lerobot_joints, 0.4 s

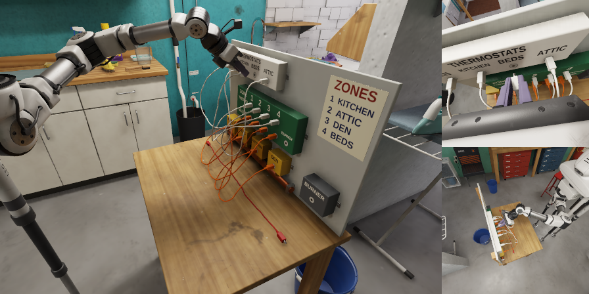R joints -61 107 78 92 100 64 -40, 904 118 379, 72 2 -70, 3 -100 0, 13. Torso joints 607. Base. Camera 494 -615 585, 34 78 -52, 91 -40 0
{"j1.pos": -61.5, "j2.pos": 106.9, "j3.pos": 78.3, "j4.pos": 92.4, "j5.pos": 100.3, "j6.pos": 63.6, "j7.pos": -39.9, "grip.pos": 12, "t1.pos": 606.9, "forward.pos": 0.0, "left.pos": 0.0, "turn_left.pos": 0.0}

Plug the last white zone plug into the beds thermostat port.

{"j1.pos": -61.5, "j2.pos": 107.0, "j3.pos": 78.3, "j4.pos": 92.5, "j5.pos": 100.4, "j6.pos": 63.6, "j7.pos": -40.1, "grip.pos": 0, "t1.pos": 606.9, "forward.pos": 0.0, "left.pos": 0.0, "turn_left.pos": 0.0}
